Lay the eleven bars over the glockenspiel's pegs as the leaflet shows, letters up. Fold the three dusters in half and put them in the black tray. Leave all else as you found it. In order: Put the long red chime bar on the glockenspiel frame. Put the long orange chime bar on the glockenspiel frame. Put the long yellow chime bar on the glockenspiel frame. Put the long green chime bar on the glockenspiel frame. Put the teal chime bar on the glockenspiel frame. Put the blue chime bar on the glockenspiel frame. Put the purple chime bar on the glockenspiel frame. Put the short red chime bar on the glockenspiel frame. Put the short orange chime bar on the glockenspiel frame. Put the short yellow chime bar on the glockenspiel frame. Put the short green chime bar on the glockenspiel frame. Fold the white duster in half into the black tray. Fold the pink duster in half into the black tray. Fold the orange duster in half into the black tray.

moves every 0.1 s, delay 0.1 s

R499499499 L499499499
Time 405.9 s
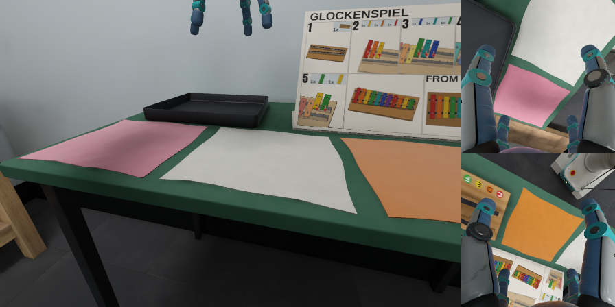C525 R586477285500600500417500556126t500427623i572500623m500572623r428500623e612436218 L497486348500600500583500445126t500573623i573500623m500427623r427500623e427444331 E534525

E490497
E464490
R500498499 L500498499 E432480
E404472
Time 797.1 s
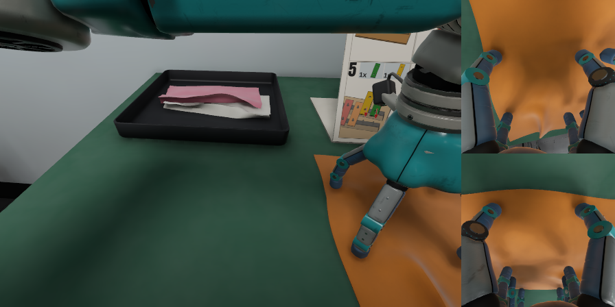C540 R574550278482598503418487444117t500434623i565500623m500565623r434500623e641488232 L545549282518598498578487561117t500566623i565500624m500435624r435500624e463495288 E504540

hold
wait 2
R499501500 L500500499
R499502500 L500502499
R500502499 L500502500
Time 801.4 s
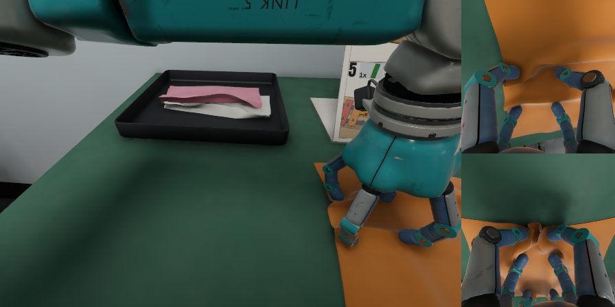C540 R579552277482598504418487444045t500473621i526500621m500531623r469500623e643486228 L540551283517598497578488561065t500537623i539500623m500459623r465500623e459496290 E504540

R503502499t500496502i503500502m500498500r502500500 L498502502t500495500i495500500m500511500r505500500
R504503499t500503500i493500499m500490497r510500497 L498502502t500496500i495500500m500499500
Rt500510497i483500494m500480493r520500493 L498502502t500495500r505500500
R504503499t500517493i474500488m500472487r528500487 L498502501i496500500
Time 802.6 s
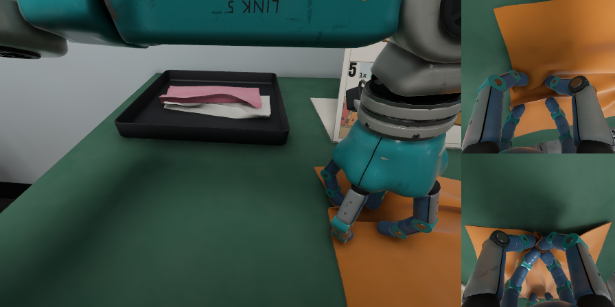C540 R581553276482598504418487444011t500486619i509500618m500511618r495500615e644484227 L538551283518598498578487561043t500521623i526500623m500465622r477500623e457497290 E504540

R505503499m500483490 L496503501t500496500r506500500
Rt500513494i482500490r509500495 L496503501i495500500
R505504499 L496503501t500495500i495500500r507500499
R506503499t500513493i482500489m500482490r510500494 Li495500500
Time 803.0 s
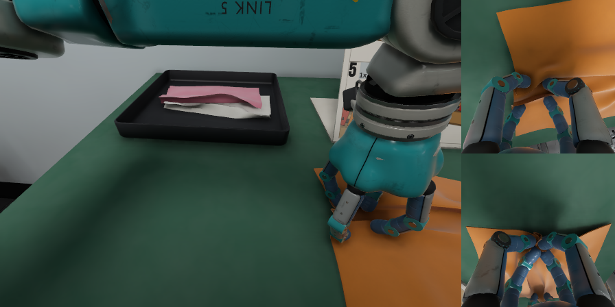C540 R581552276481598504418487444011t500487620i509500619m500511618r496500615e644484226 L537552283518598498578487561038t500517623i521500623m500466622r481500624e456497291 E504540

R507504498i481500488 L497503501t500495500i495500500r507500499
Rt500514492m500481489r511500493 L496504501i494500500
R507504499 L496504501t500495500i494500500r507500499
R508503499m500481488 L496503501i494500500r508500499
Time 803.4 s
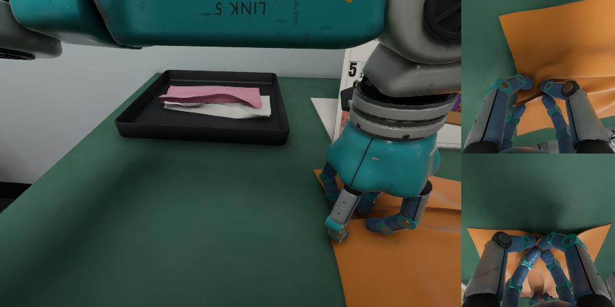C540 R582552276481598504419487444011t500487620i509500619m500511619r496500616e644483226 L536552283518598498578487561033t500512623i517500624m500466622r483500625e455497291 E504540

Ri480500487 Lt500494499i493500499r503500498
R507504499m500480488 Lt500494500i493500499r503500498
L498504501t500495500i492500499
Lt500495500
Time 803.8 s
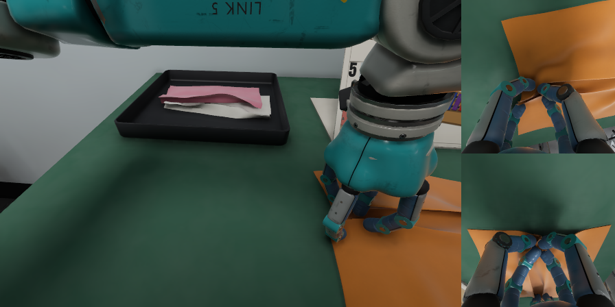C540 R582552276481598504419486444011t500487620i509500619m500511619r496500616e644483226 L536552283518598498578487561028t500507624i514500624m500466622r483500625e455497291 E504540

L498503501t500493499i498500499
R507503499 Lt500493499
Lt500492495i487500494m500507500r512500495
Lt500485489i476500486m500519495r523500487
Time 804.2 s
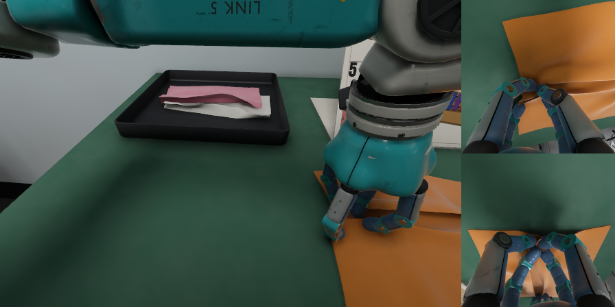C540 R582552276481598504419486444011t500487620i509500619m500511619r496500616e644483225 L536551283518598498578487561025t500504625i513500624m500465622r483500624e455497291 E504540

Lt500478483i467500477m500529489r532500479
R506504499 Li468500477
Lm500516493
R506503499 Li468500478m500510496
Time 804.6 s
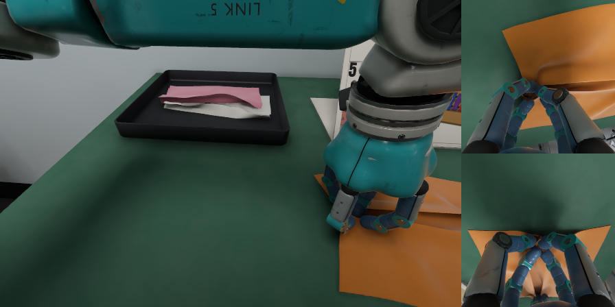C540 R582552276481598504419486444010t500487620i509500619m500511619r496500616e644483225 L536552283518598498578487561006t500503624i511500623m500484617r487500623e455497291 E504540

hold
L498503501
Lr530500479
Lt500478484
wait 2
R505501499499501497500 L499502501
R504498499499501496500 L500500501
R503495500t500515492 L501497501
R501491500r512500493 L501493500i468500477m500508496
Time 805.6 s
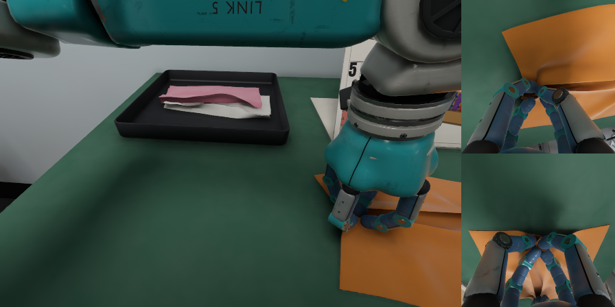C540 R582552276483599503418488444010t500487621i509500619m500511619r496500616e644483226 L536551283518598498578487561004t500503624i511500624m500486617r488500623e455497291 E504540

R500486500t500515491r512500492 L500488500500499501500i468500477
R499483500i479500487m500480487 L499483500
R499481501t500516490i479500486 L498481501
R498481501 L497481502i468500477
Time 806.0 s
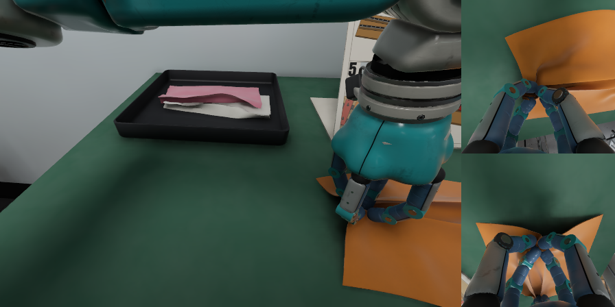C540 R582546276484599503418489444009t500488621i509500620m500510620r496500616e644479227 L536546283517598498578488562003t500503624i510500624m500487617r488500623e455494292 E504540

R497481501i478500486r513500492 L496481502
R497480501m500479487 L496481501
R497481502 L496481501
R496481502i478500485m500479486r513500491 L495481502
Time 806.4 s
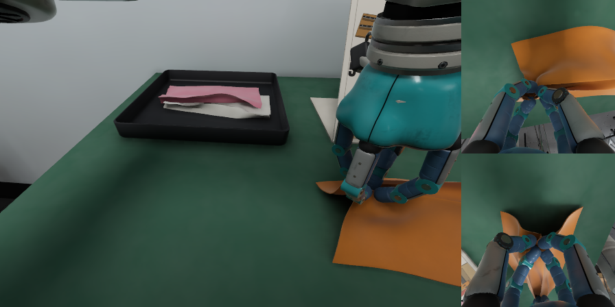C540 R581538277484599503418489444009t500488621i509500620m500510620r496500617e644476229 L535538284517598498578488562003t500503624i510500624m500487617r488500623e454490294 E504540

R495482502 L494482503
R494482503 L493482503
R492483503 L492484502
R490484504 L490484503
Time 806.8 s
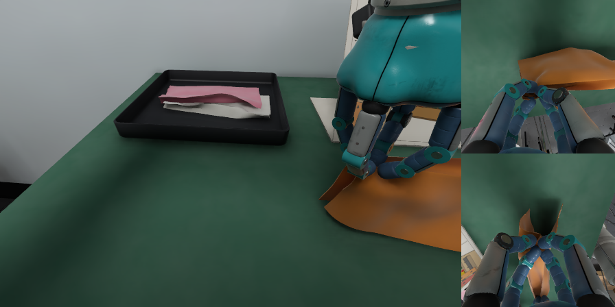C540 R579532278484599503418489444009t500488621i509500620m500510620r496500617e644475231 L533532285517598498578488562003t500503624i510500624m500487617r488500623e453487295 E504540

R489485504 L489485504
R488486504 L488486504
R487487504 L487487504
R487488504 L487488504
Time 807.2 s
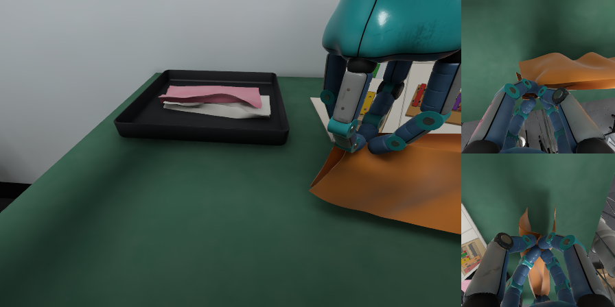C540 R574526280484599503418489444009t500488621i509500620m500510620r496500617e642476237 L528525287517598498578488562003t500503624i510500624m500487617r488500623e449484297 E504540

R489490504 L488490504
R490492503 L490491503
R493494502 L492493502
R495495501 L494495501
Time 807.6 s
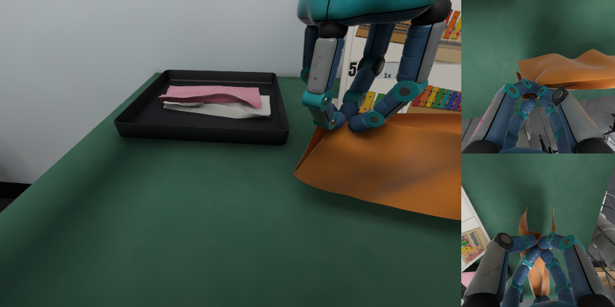C540 R569522282484599503418489444009t500488621i509500620m500510620r496500617e639477243 L523521289517598498578488562003t500503624i510500624m500487617r488500623e444482299 E504540

R497497500
hold
hold
hold
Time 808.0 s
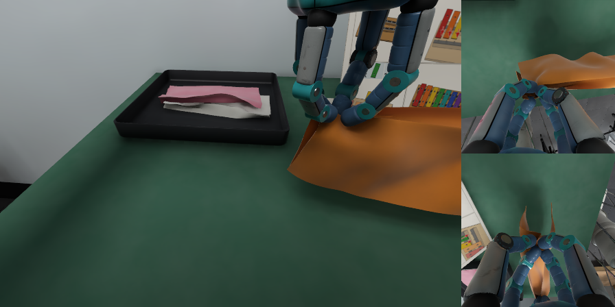C540 R567521282485599503418489444009t500488621i509500620m500510620r496500617e638478245 L522520290517598498578488562003t500503624i510500624m500487617r488500623e443482299 E504540

hold
hold
hold
hold
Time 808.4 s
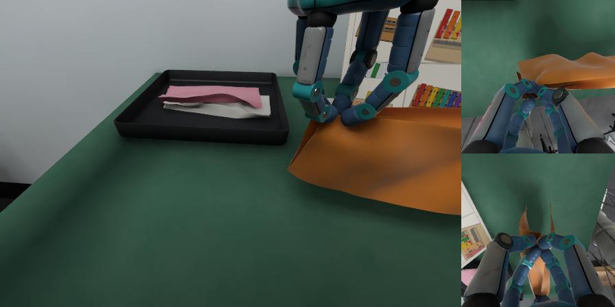C540 R567521282484599503418489444009t500488621i509500620m500510620r496500617e638478245 L522520290517598498578488562003t500503624i510500624m500487617r488500623e443482299 E504540

hold
hold
hold
hold
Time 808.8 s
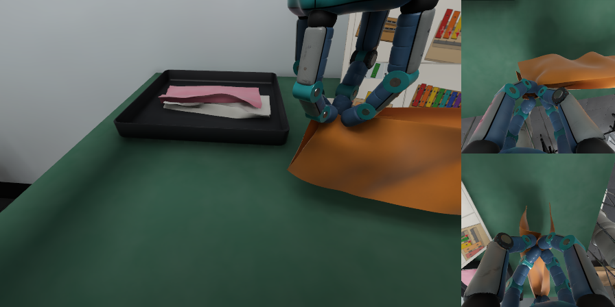C540 R567521282484599503418489444009t500488621i509500620m500510620r496500617e638478245 L522520290517598498578488562003t500503624i510500624m500487617r488500623e443482299 E504540

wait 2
R496498500 L495498500
R491496501 L490497500
R486495502 L485496501
R482495503501500500500 L481495502
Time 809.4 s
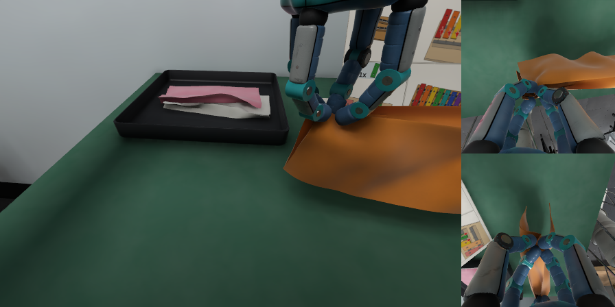C540 R565520283484599503418489444009t500488621i509500620m500510620r496500617e637478248 L520520290517598498578488562003t500503624i510500624m500487617r488500623e441482300 E504540

R476495504 L476494503501499500500
R472494506501499500500 L472493505e474502501
R471493508502499500500 L470493507501499500500
R471493509502499500500 L471493507502499500500t500477484
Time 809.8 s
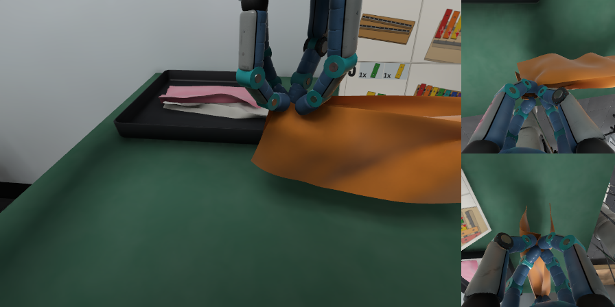C540 R556519285484599504418489443009t500488621i509500620m500510620r496500617e630481258 L510518291517598499577487562003t500503624i510500624m500487617r488500623e431482300 E504540

R472494510502499500500 L471494507
R472494511502499500500 L472494509502499500500
R472495511502499499500 L472494510502499500500m500508496r530500479
R472495512503499499500 L472495510502499500500i467500476
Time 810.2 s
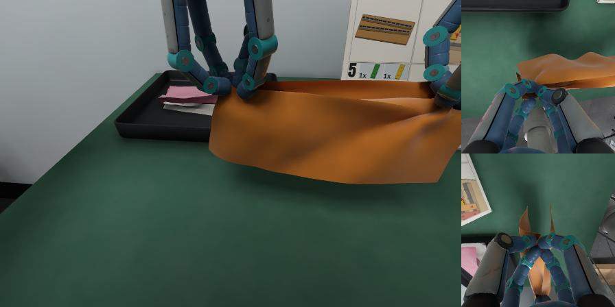C540 R543517289484599506419491442009t500488621i509500620m500510620r496500617e620483270 L498516295518598502576485563003t500503624i510500624m500487617r488500623e419482300 E504540

R473495513503499500500 L472495511503499500500
R474496514503499500500 L473495512503499500500
R474496516503499500500 L474496513503498500500
R475496517504498500500 L474496515503498500500
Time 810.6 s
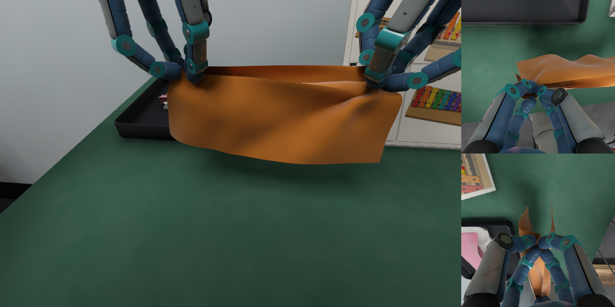C540 R531515295485598509420494440009t500488621i509500620m500510620r496500617e608482279 L486514301518598506575482564003t500503624i510500624m500487617r488500623e406480298 E504540

R476496518504498499500 L475496516504499500500
R477497519504499499500 L477496516504499500500
R478497521505499500500 L478496518505499500500
R480497522505499500500 L479497521505499500500
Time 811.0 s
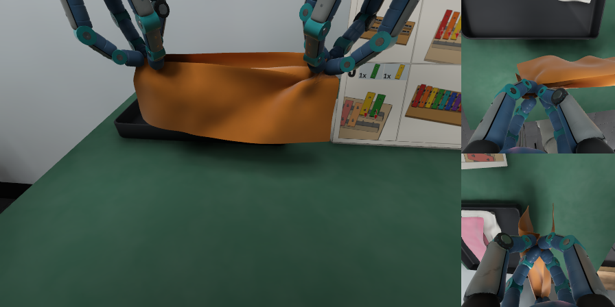C540 R520514304486598514421498438009t500488621i509500620m500510620r496500617e597481285 L475513308518598511574479564003t500503624i510500624m500487617r488500623e396479294 E504540

R482497523506499500500 L481498523505499500500
R484498525507499499500 L484498524506499500500
R489498527507500499500 L488498527507499500500
R493498529507500499500 L492498529508500500500
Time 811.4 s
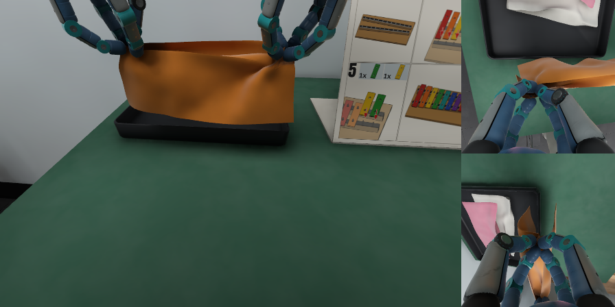C540 R512514316487596523422504437009t500488621i509500620m500510620r496500617e588478289 L466513319518596521573473563003t500503624i510500624m500487617r488500623e388478290 E504540

R495499529508500499500 L494499529508500499500
R496500529509500499500 L495500529508500499500
R497500530509500499500 L496500530508500500500
R498500530508500499500 L498500530508500500500
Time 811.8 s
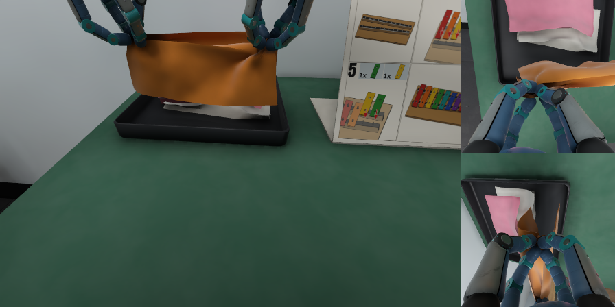C540 R509514329488593534422513438009t500488621i509500620m500510620r496500617e584477290 L463513333519593531573465559003t500503624i510500624m500487617r488500623e388478290 E504540

R499500530508500500500 L499501529509500500500
R500501530508500500500 L499501529509500500500
R502501530508500499500 L500501530508499499500t500476484
R503502529508500499500 L502501530508500499500
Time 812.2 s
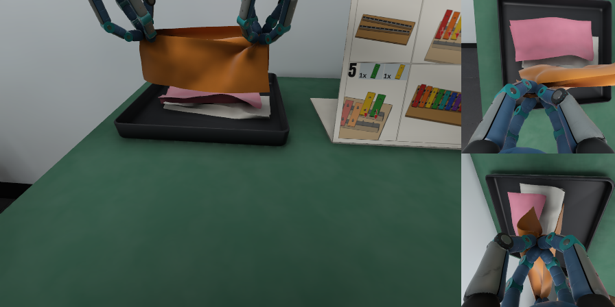C540 R509515342489589543423519440009t500488621i509500620m500510620r496500617e581477290 L463514345519589541573459555003t500503624i510500624m500487617r488500623e390479291 E504540

R503503529508500499500 L502503530508500500500
R503504529508500499500 L502504529508500500500t500475483m500508496r525500482
R503505529507500499500 L502505529507500499500i466500475
R504507528507500499500 L502506528507500499500
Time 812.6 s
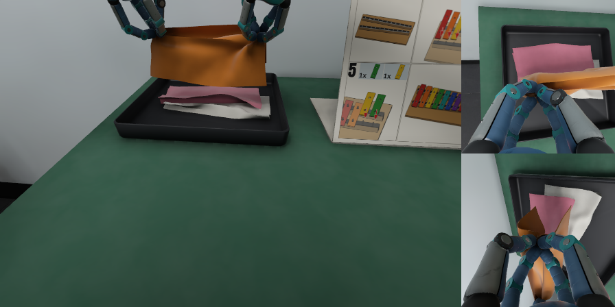C540 R510517355490584553423527442009t500488621i509500620m500510620r496500617e578477291 L464516359519584551572453550002t500503625i510500625m500488617r494500621e394481292 E504540

R503506525506500499500 L502506524507500500500t500475482r525500481
R503506520505500500500 L501506520505499500500i465500474r526500480
R502504515504500500500 L501504515504499500500
R502503510503500500500 L501502510503500500500
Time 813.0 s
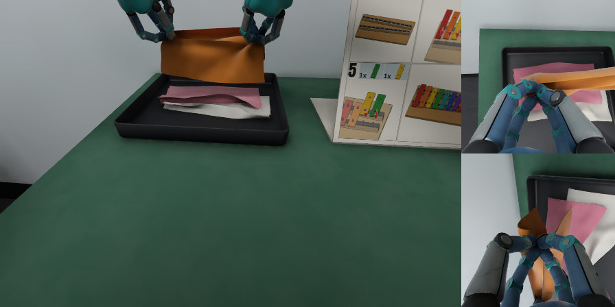C540 R511520367490579560424533445009t500488621i509500620m500510620r496500617e574479291 L465519371520579558572448546002t500503625i510500625m500489617r494500622e399483294 E504540

R502500505 L500500504
hold
hold
hold
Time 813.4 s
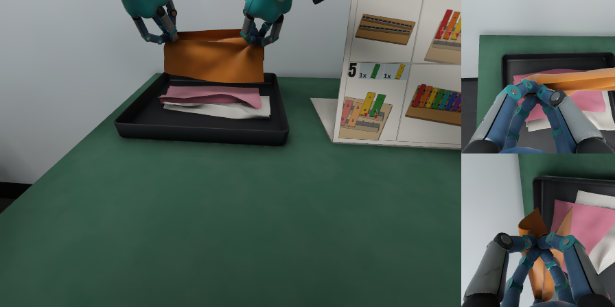C540 R511521369491578562424534445009t500488621i509500620m500510620r496500617e573479291 L465520373520578559572447545001t500503625i510500625m500489617r494500622e399484294 E504540

hold
hold
hold
hold
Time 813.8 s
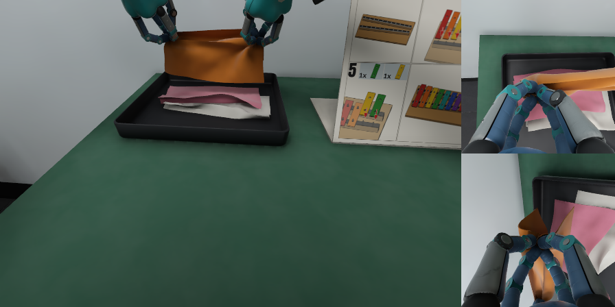C540 R511521369490578562424534445009t500488621i509500620m500510620r496500617e573479291 L465520373520578560572447545001t500503625i510500625m500489617r494500622e399484294 E504540

hold
L499499499
R500499498 L499501499
R499501498 L499504500
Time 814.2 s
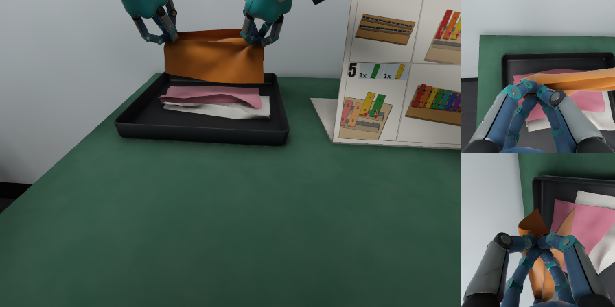C540 R511521369490578562424534445009t500488621i509500620m500510620r496500617e573479291 L465520373520578560572447545001t500503625i510500625m500489617r494500622e399484294 E504540

R499504498 L500507499
R500508498 L500509499m500508496
R500511498 L500511498
R500512497 L500513497
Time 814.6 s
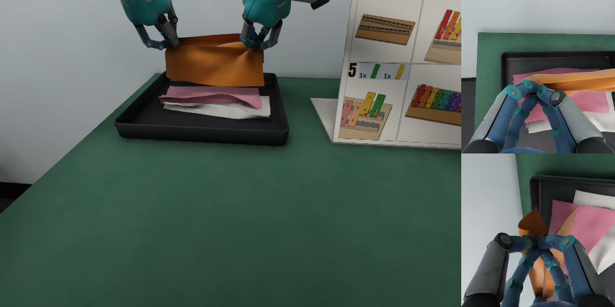C540 R511523369491578562423534445009t500488621i509500620m500510620r496500617e573481291 L465523373520578559572447545001t500503625i510500625m500489617r494500622e400485294 E504540

R500512495 L499513494
R500511492 L499511492
R500510489 L499509489
R499508487 L499508487
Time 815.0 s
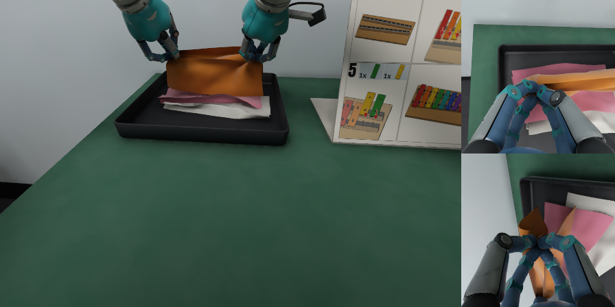C540 R510530367491578562423534445009t500488621i509500620m500510620r496500617e574485290 L465530370520578560572447545001t500503625i510500625m500489617r494500622e398489292 E504540

R499507486 L498507487
R499507487 L498506487
R499507487 L499507486
R499507487 L499508486
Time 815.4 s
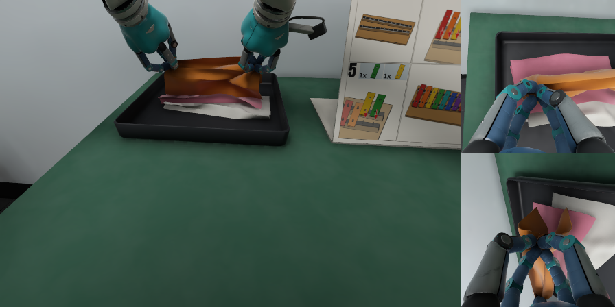C540 R510533362490578562423534445009t500488621i509500620m500510620r496500617e576487289 L464533366520578560572447545001t500503625i510500625m500489617r494500622e396491291 E504540

R500507486 L499507487
R499507486499500500500 L499506486499500500500
R499506486 L499506486
R499506486499500500500 L498506486499500500500
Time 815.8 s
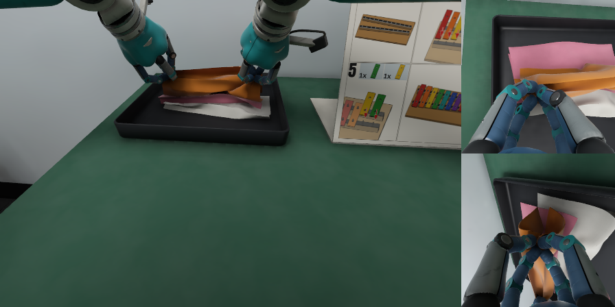C540 R509537356490578561423534445009t500488621i509500620m500510620r496500617e579490288 L464537359520578559572448545001t500503625i510500625m500489617r494500622e393494288 E504540

R499506486499500500500 L499506486
R499506487 L499506486499500500500
R499506486499500500500 L499506486
R499506486 L499506486499500500500
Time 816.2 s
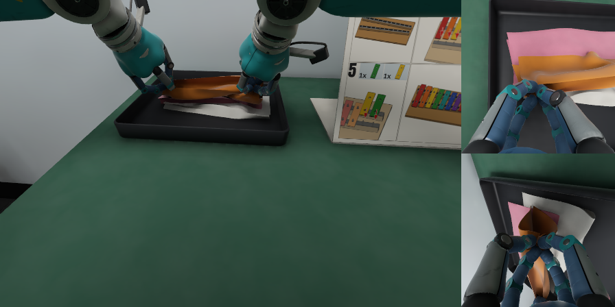C540 R509540351490579561423533445009t500488621i509500620m500510620r496500617e580492287 L463540354520579558572448546001t500503625i510500625m500489617r494500622e391496286 E504540

R499506486 L499506486499500500500
R499506486499500500500 L498506486
R499506486 L499505486499500500500
R498505486499500500500 L499505486
